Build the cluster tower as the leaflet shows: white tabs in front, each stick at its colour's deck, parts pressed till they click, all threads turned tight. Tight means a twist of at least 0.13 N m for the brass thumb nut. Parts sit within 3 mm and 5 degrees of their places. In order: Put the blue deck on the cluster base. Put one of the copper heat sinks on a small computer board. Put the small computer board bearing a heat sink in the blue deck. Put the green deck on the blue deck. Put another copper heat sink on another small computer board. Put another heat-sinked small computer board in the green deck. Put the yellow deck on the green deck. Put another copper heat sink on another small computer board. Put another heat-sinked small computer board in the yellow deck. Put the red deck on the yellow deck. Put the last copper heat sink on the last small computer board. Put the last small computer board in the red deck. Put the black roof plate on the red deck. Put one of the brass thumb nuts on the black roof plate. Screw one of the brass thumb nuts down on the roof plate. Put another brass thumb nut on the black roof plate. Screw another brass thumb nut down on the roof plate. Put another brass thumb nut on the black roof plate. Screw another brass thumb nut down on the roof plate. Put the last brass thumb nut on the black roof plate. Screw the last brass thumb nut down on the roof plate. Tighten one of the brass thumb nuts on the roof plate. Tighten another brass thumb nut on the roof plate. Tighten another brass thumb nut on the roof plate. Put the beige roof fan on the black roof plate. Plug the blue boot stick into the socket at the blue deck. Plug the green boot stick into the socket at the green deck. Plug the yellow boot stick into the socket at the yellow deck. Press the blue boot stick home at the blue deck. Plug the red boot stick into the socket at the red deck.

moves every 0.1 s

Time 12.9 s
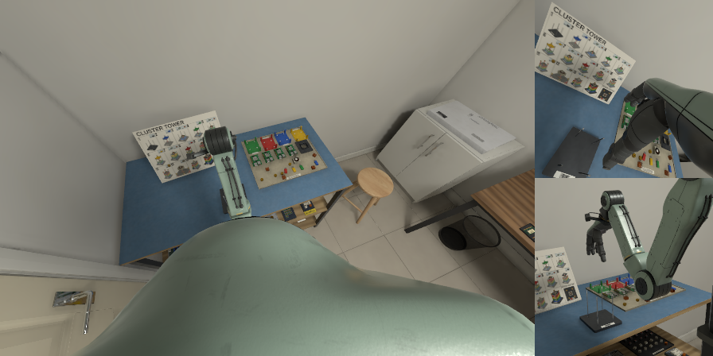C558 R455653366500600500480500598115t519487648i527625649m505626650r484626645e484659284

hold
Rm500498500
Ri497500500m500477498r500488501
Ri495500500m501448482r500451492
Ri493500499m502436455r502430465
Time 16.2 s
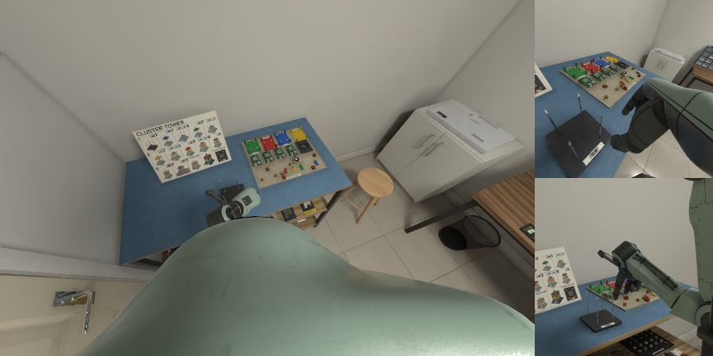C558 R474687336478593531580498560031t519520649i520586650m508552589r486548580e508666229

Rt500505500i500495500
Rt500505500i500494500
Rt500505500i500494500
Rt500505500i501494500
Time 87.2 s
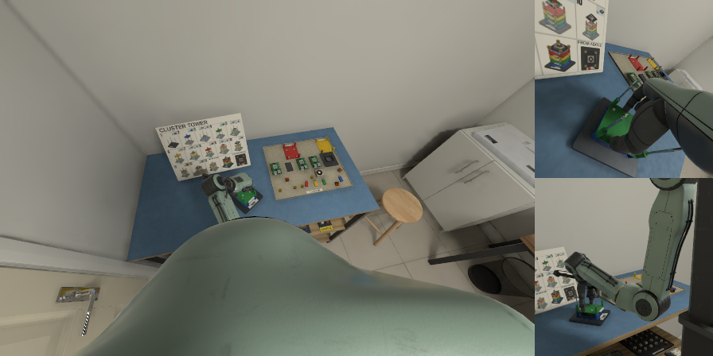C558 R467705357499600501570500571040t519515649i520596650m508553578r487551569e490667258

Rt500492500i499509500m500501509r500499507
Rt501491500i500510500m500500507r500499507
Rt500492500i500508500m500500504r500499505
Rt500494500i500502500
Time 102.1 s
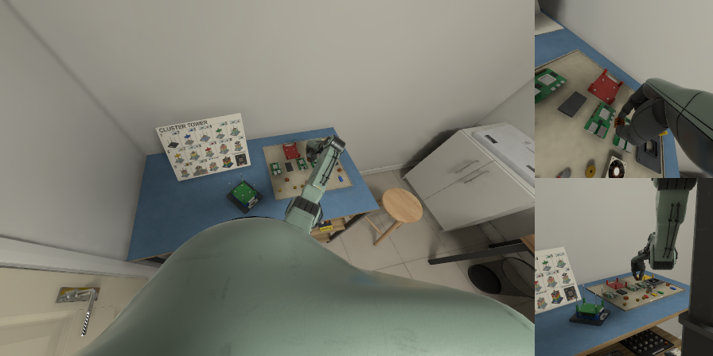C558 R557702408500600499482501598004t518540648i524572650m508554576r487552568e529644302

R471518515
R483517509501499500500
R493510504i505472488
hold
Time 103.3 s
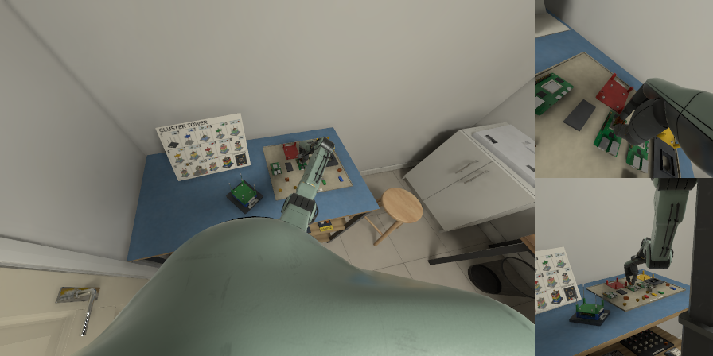C558 R551708411500600500481500598005t522539648i521572650m508554576r487552568e525643305

R500506500504507497500
R500507499503507497500
R500505499502505498500
R500505499
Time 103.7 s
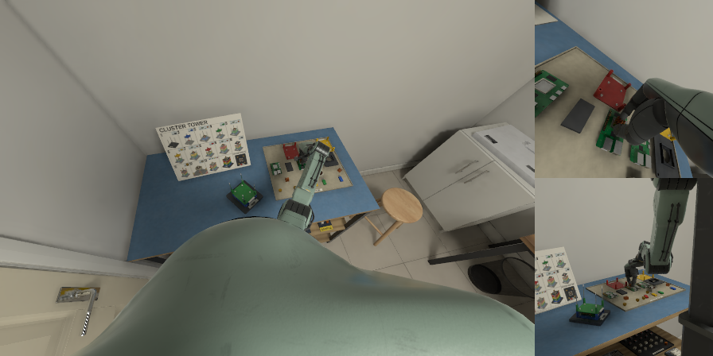C558 R551711411504600503490497599005t522539648i521572650m508554576r487552568e523647301

R500505500501501499500
hold
hold
hold
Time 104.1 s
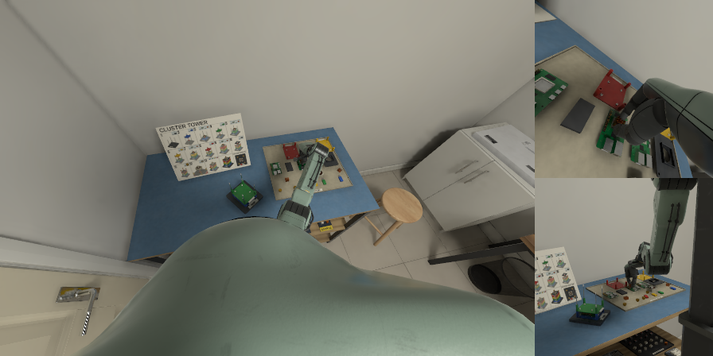C558 R551711411504600504491496599005t522539648i521572650m508554576r487552568e522647301

R500499500t502529489i505472488
R500496500
R500496500
hold
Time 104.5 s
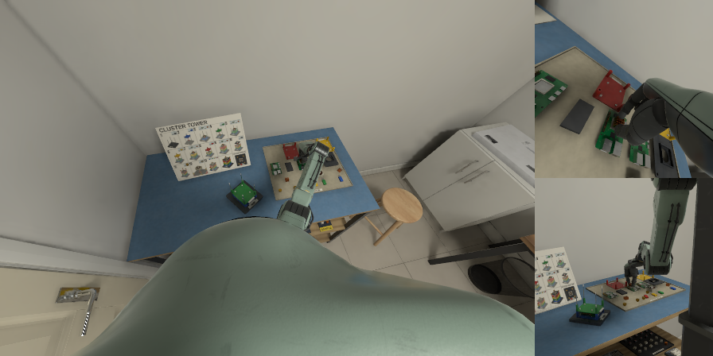C558 R551710411504600504491496599004t519540648i526572650m508554576r487552568e522648300

Rt505529489i501471487
hold
Rt508528489
hold
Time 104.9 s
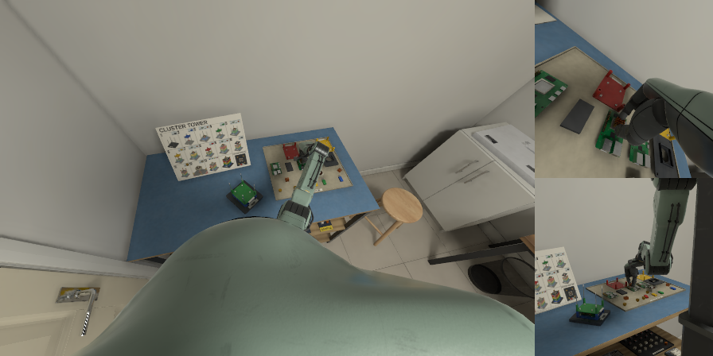C558 R551710411505600504491496599004t520540648i522572650m508554576r487552568e522648300

hold
hold
hold
R499501501499500502500
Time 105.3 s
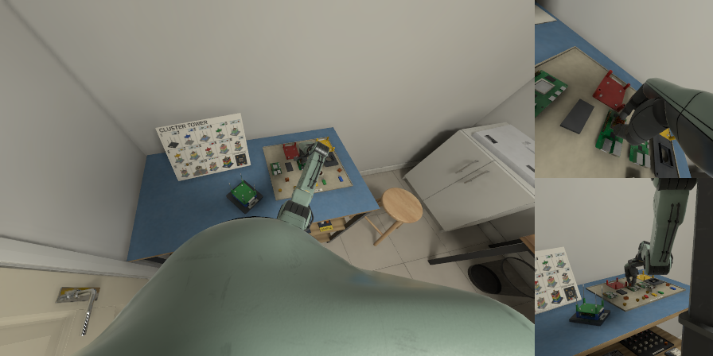C558 R551710411504600504491496599005t522539648i522572650m508554576r487552568e522648300

R499503501499501504500
R500504501
R500504500
hold
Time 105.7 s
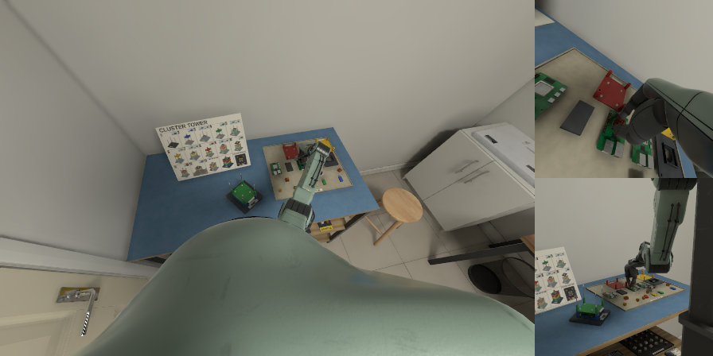C558 R551711412501600503492497600005t522539648i522572650m508554576r487552568e523646302

R499502499
Rt503529489i504472488
hold
hold
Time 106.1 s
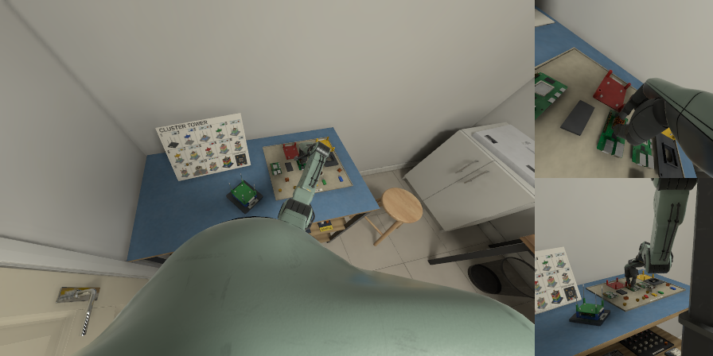C558 R551711412501600504492497600004t522539648i524572650m508554576r487552568e523647302

R499499500
R499496500
R500496500
hold
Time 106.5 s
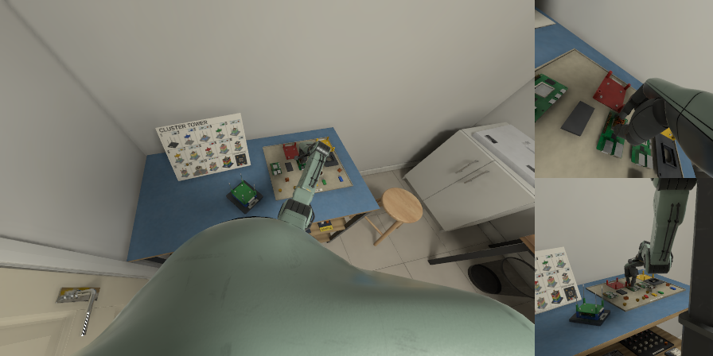C558 R551710411501600503492497600004t521539648i524572650m508554576r487552568e523647301

hold
R500499500
hold
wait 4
R500501500499496499500
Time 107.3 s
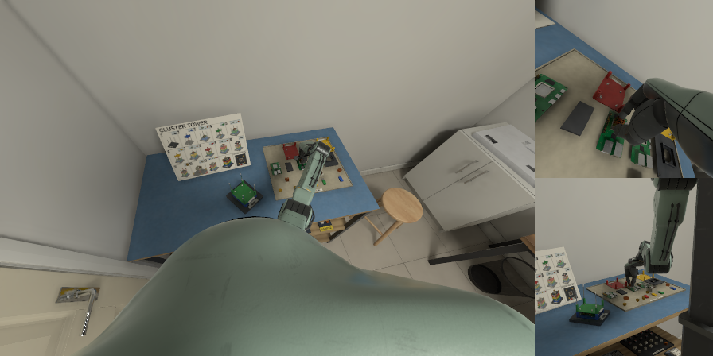C558 R551710411501600503492497600004t521540648i524572650m508554576r487552568e523647301

R500502500499493498500
R501503500500495498500
R500505500
hold
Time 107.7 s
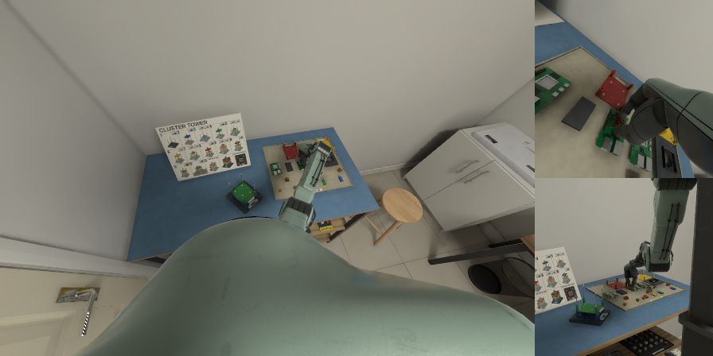C558 R551712411503600503485498599004t521539648i524572650m508554576r487552568e524646303

hold
hold
hold
R500506500498500500500
R500511500497500500500t505529488i503471487
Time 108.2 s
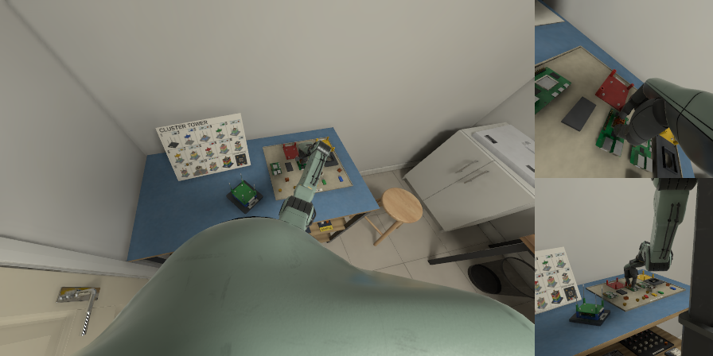C558 R551712412503600502485498599004t521540648i524572650m508554576r487552568e524645304

R499516500497500499500
R499520500497500499500
R500519499t503530489
R501516498
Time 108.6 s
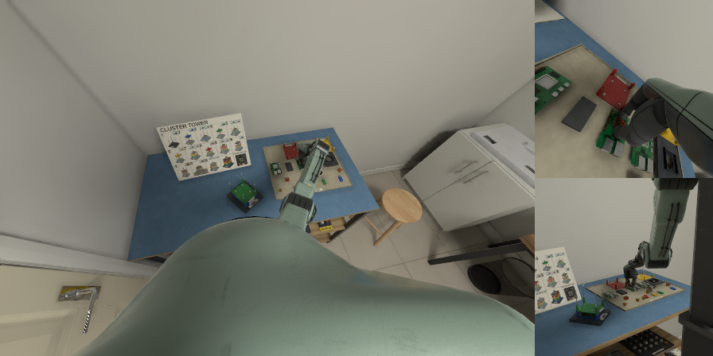C558 R551713414504600500485500599005t520538648i522570649m508554576r487552568e525643307

R501508497500500501500
R501500497502500501500t502524492i504480492
R501499498502500501500t501508498i501493498
R500499498t500499500i499500500
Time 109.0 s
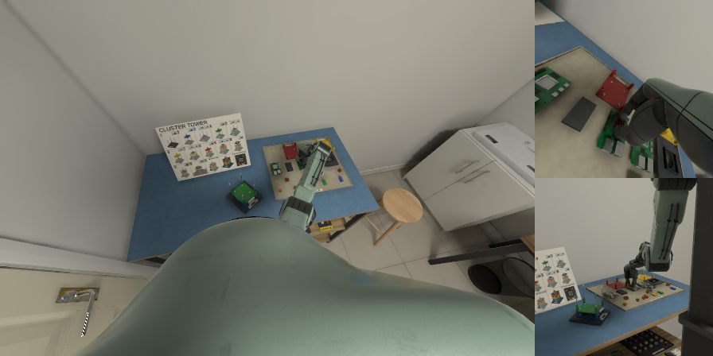C558 R551712411503600502485498599006t520538648i522571650m508554576r487552568e524645303

hold
Rt500499500i500500499
hold
Rt501498499i500502499
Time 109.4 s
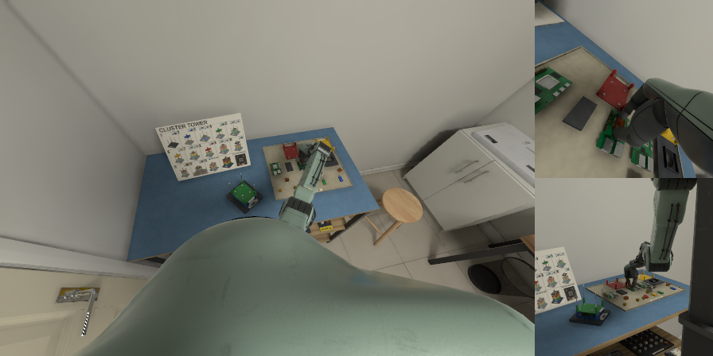C558 R551712411503600502485498599009t520535649i521572649m508554576r487552568e524645303

Rt501497499i500503500
Rt501496499
Rt500499501i499503501m500500502r500499503
Ri499503501m500501505r500498506
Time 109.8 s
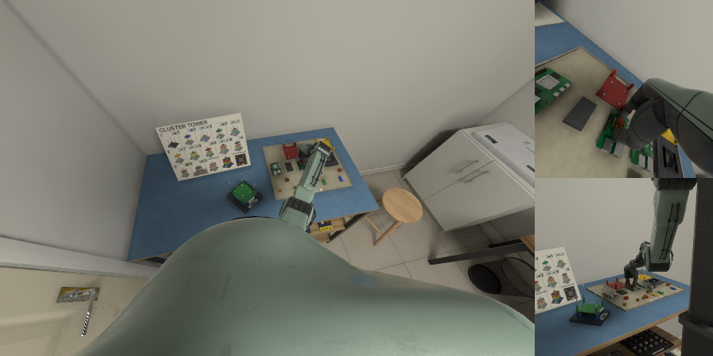C558 R551712411503600502485498599014t520532648i521576650m508554577r487551569e524645303

Rt499501501i499503501m500500506r500499506
Rt499501500m500498509r500499506
Ri500501500r500499505
Ri500501500r500498505
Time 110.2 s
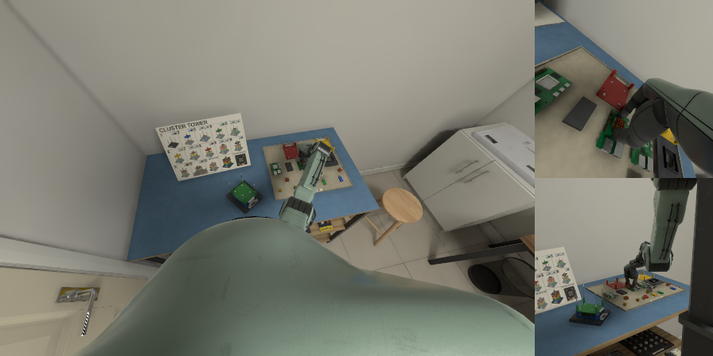C558 R551712411503600502485498599014t520533649i520579650m508552586r487550577e524645303

R500498500t500499500i500502500m499500503
R500490500500502500500t500496500i499505500
R500482500501505500500t500493500i499508500m500500502
R499484500501510499500t500494500i499506500
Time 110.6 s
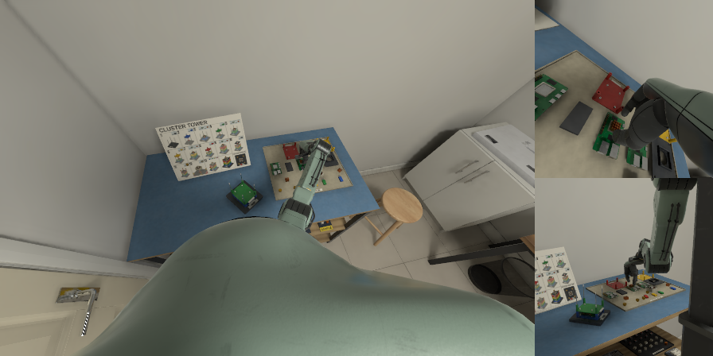C558 R551707411503600503490497599022t519528649i520585650m508552589r487548580e523646302

R499492499501515499500t500496500
R499496500502517500500
R499497500502517500500
R499497500502517499500
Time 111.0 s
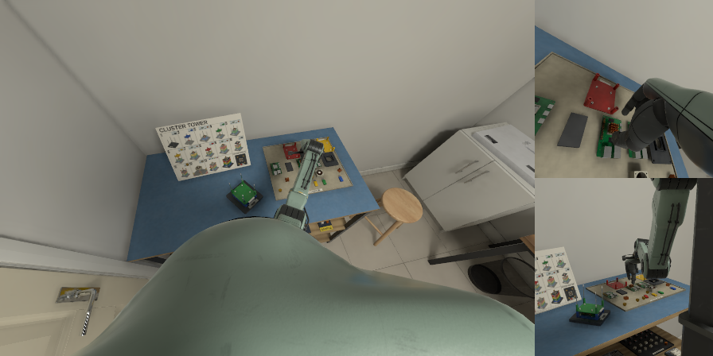C558 R551705411504600505516495599025t519525649i520587650m508552589r487548580e518650298

R499497499502518499500
R498496500502518499500
R498497500502517499500
R497498499502517500500
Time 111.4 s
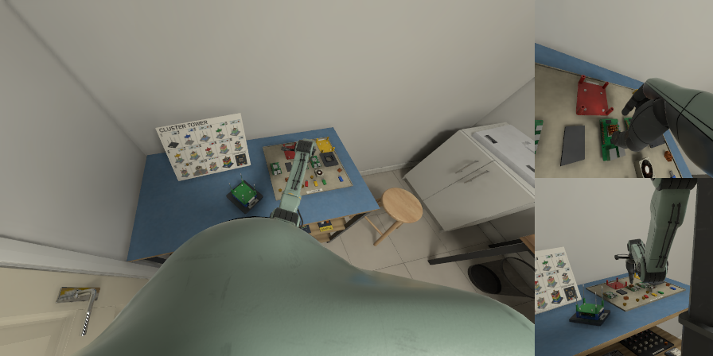C558 R550704411506600507542491590025t519525649i520587650m508552589r487548580e514652296

R498498499502518500500
R497499500502518499500
R496501500501517499500
R497502499501517499500
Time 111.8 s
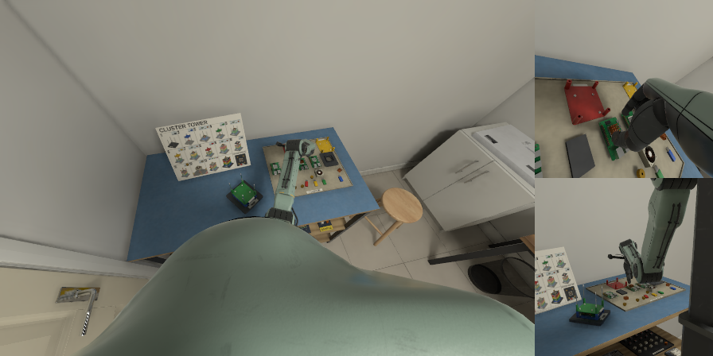C558 R549703411509599507564489576025t519525649i520587650m508552589r487548580e510653297

R497501500502518499500
R498502500502518500500
R498503500502517500500
R498504500502517499500
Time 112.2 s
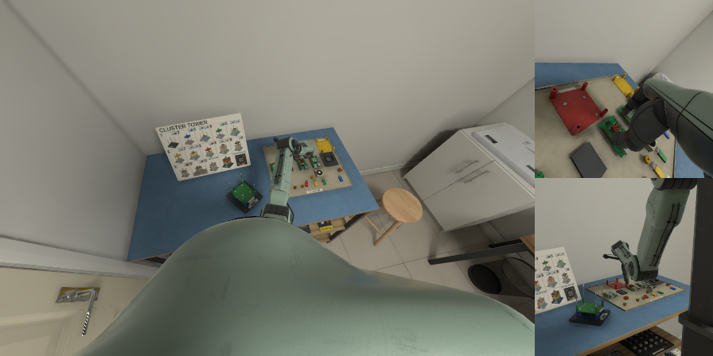C558 R548705411511599508582486555025t519525649i520587650m508552589r487548580e506651300

R498504500501518499500
R499504500501518500500
R499504500502517500500
R499503500502517499500
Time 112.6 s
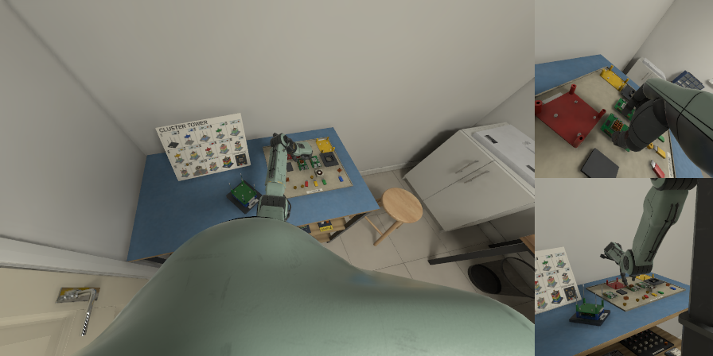C558 R548706411514599508594485531025t519525649i520587650m508552589r487548580e504647307

R499502500501515500500
R499502500500509500500
hold
hold
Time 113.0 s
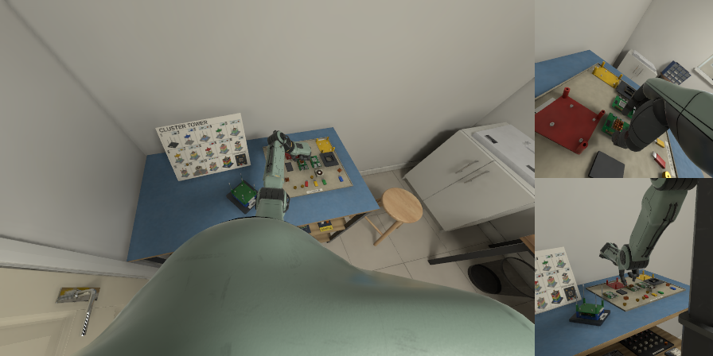C558 R548707411515599507597484520025t519525649i520587650m508552589r487548580e503642312

hold
hold
R500500500
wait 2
R501506498
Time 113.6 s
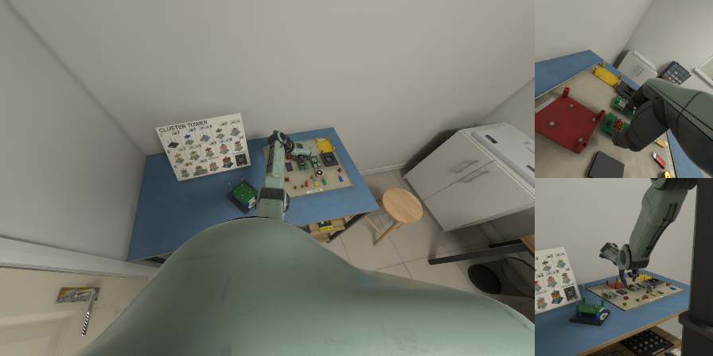C558 R548707411515599507597484520025t519525649i520587650m508552589r487548580e503642312

R501513497501501500500
R501515498
R500512500
R500506500
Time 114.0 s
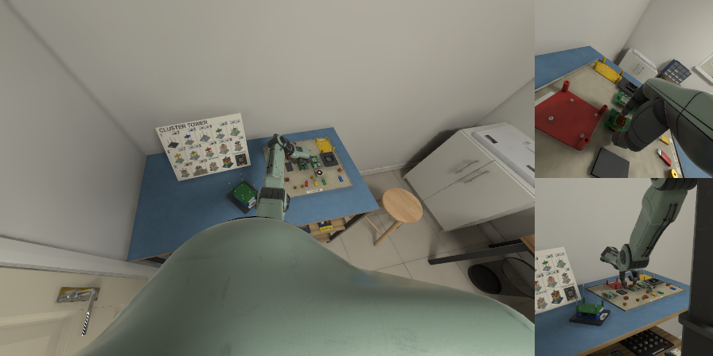C558 R548713410515599507597484519025t519525649i520587650m508552589r487548580e503642312

hold
hold
Rt500503500i500497500
Rt500506500i500494500
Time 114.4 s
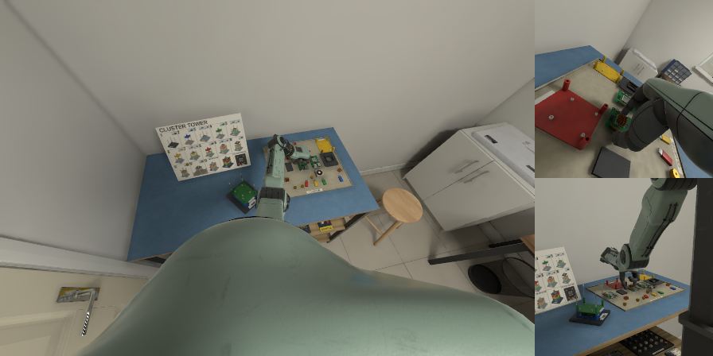C558 R548713410515599507597484519024t519526649i520586650m508552589r487548580e503642312

Rt500506500i500494500
Rt500505500i501494500
Rt500502499i500496499
Rt501508498i502490497m500500498r500500498
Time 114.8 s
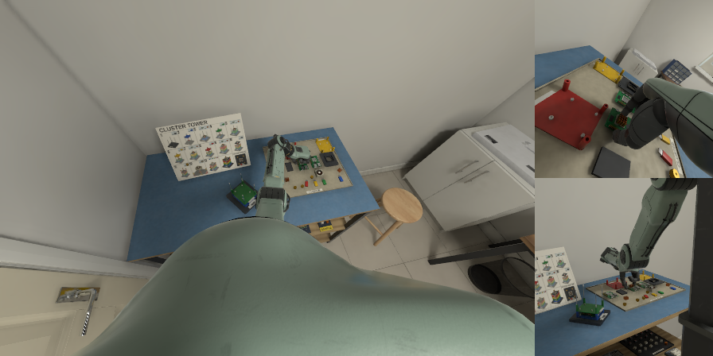C558 R548713410515599507597484519019t519529649i520583651m508552589r487548580e503642312

Rt501515496i502484495m500500496r500500496
Rt502520495i503482495
R500500500m500500496r500500496
Rm500500496r500500497
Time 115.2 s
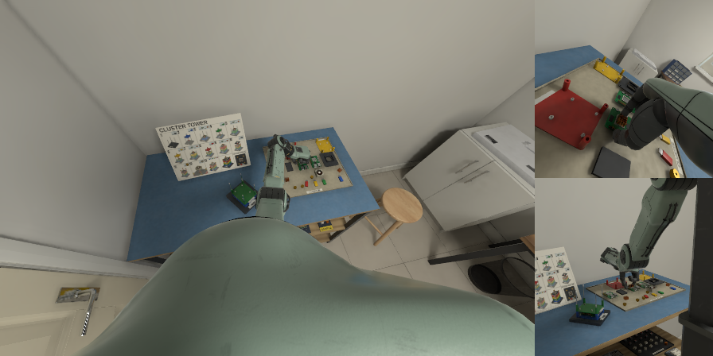C558 R548713410515599507597484519017t519530648i521580650m508552585r487548575e503642312

Rm500500496r500500497
Rm500500496r500501497
Rm500500496r500501497
Rm500500496r500501497
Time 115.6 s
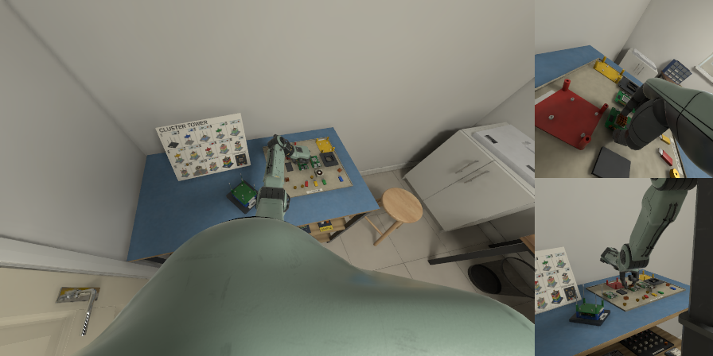C558 R548713410515599507597484519017t519530648i521580650m508552579r487549571e503642312

Rm500501497r500501497
hold
Rm500502499r500501498
Rm500501499r500502499
hold
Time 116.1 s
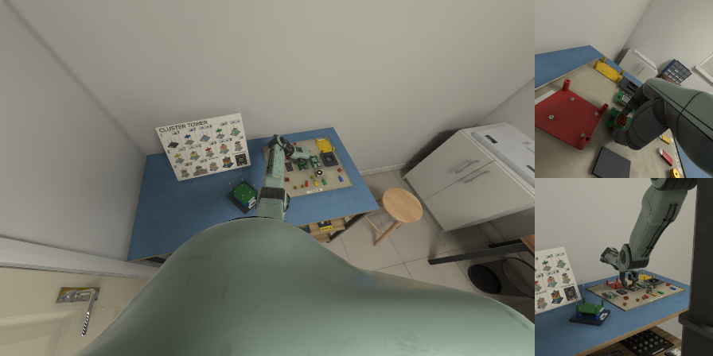C558 R548713410515599507597484519018t519530648i521580650m508554576r487551567e503642312

hold
hold
Rt503519495
hold
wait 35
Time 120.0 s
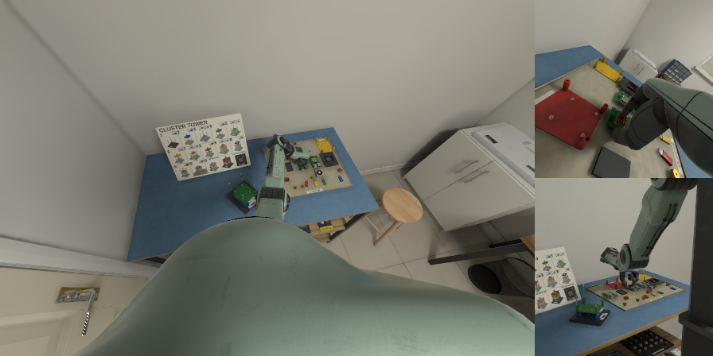C558 R548713410515599507597484519018t520530648i521581650m508554576r487552567e503642312

R500487500t502519495
R498473499500499500500
R491469494500498500500
R483471488500496500500
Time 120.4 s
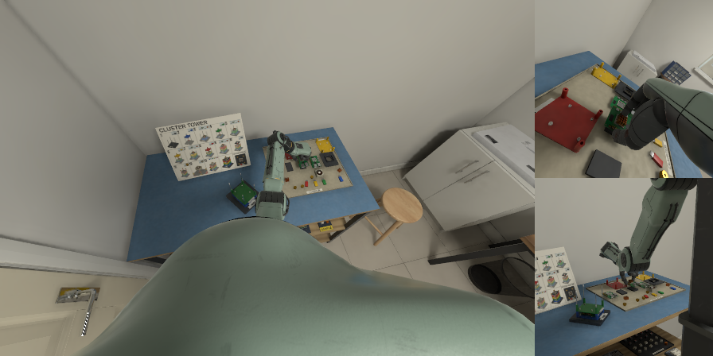C558 R547704409515599508597484520018t520530648i521581650m508554576r487552567e502645308

R475474483499495499500
R470476480499494499500
R466477478499492500500
R463476475499492500500
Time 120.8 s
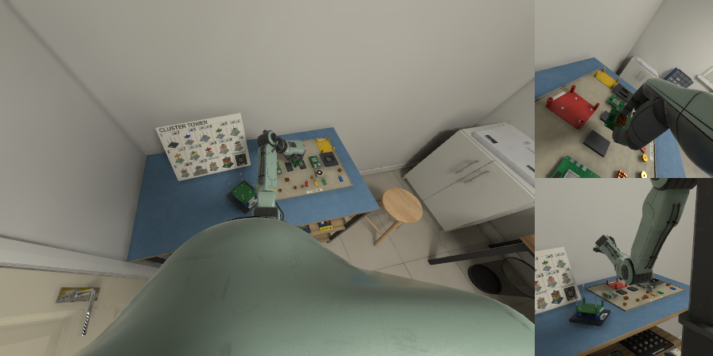C558 R534693400515598509594483530018t520530648i521581650m508554576r487552567e498653297

R460474474499492500500
R460473474499491500500
R460474474499491500500
R460475474498491500500
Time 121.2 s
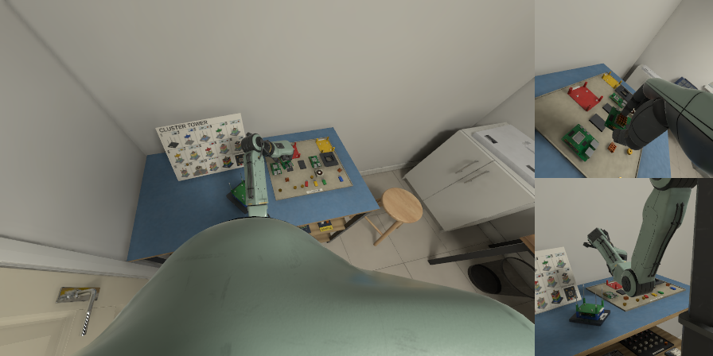C558 R517681389514598511589483542018t520530648i521581650m508554576r487552567e493659286

R460475474498491500500
R459476473499491500500
R457479472499491500500
R456483472498491500500
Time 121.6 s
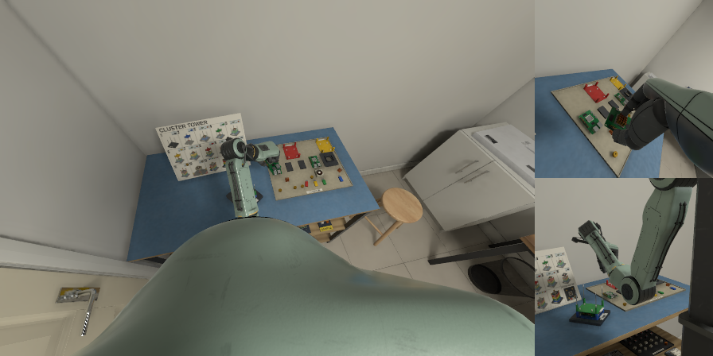C558 R501672379513598512583482552018t520530648i521581650m508554576r487552567e488662278

R456489471498491500500
R455497471499491500500
R455506471499491500500
R456513471498491501500
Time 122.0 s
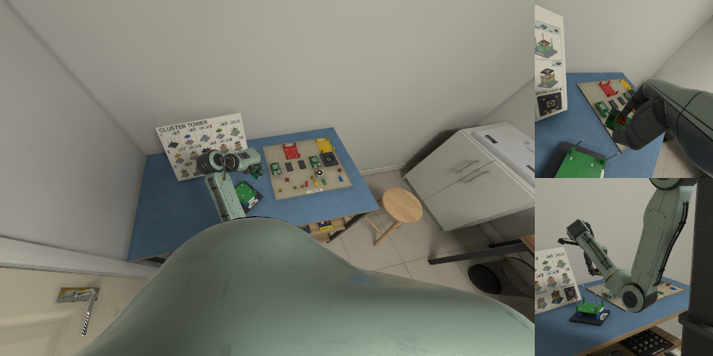C558 R480669364512598513574482565018t520530648i521581650m508554576r487552567e485664269

R461517474498491501500
R470519481499493500500
R480516488499496500500
R491509494
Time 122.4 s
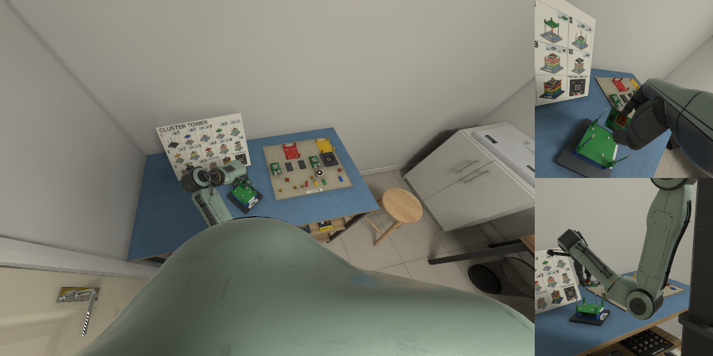C558 R466676355511599513567483572018t520530648i521581650m508554576r487552567e486666261

R497503499
R500500501500500501500
hold
hold
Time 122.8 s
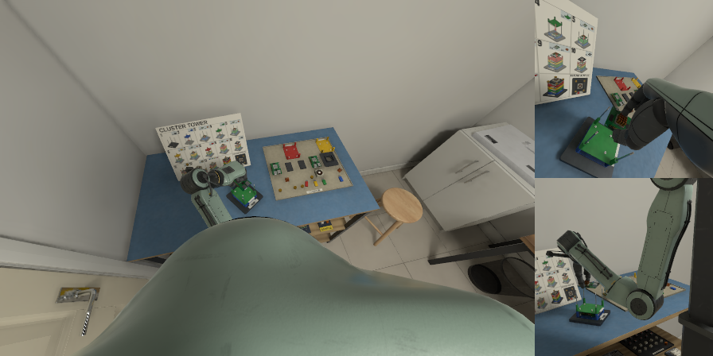C558 R466676355510599513567484572018t520530648i521581650m508554576r487552567e486666261

Ri502483496
hold
hold
hold
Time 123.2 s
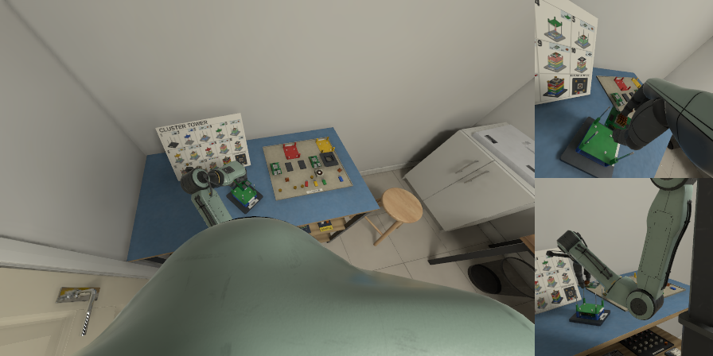C558 R466676355510599513567484572018t520531648i520581650m508554576r487552567e486666261

hold
hold
hold
Ri503482495
hold
hold
Rt501519495
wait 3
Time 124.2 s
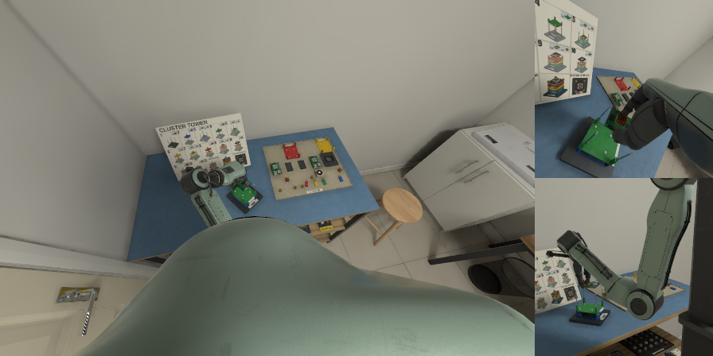C558 R466676355510599513567484572018t520530648i520581650m508554576r487552567e486666261

hold
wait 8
R500510500498500500500
R500521500497500501500
R500529500
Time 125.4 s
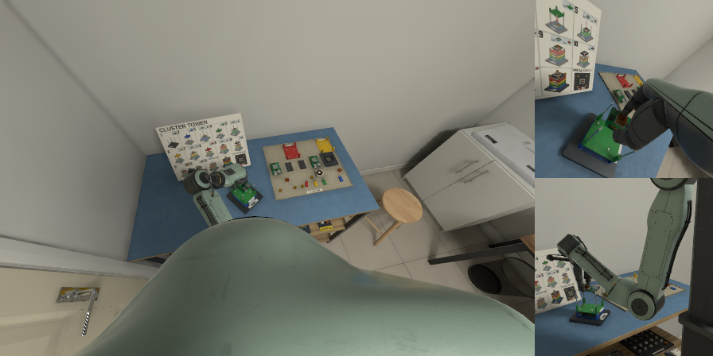C558 R466681355510599510567486573018t520530648i520581650m508554576r487552567e487666260

R500532500
R500534500
R500534499
R501529499
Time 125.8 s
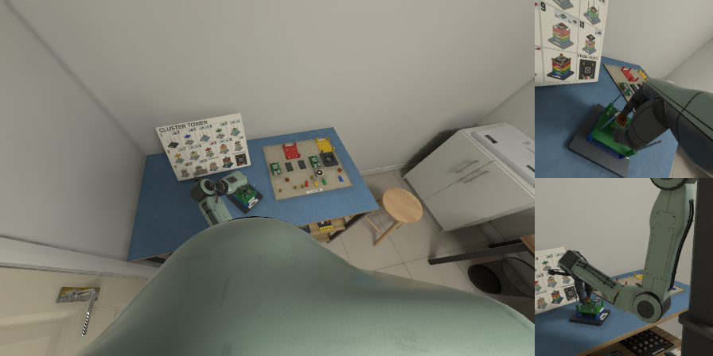C558 R466698355510599510567486573018t520530648i520581650m508554576r487552567e490667256

R500522500
R500514500
R500508500
hold
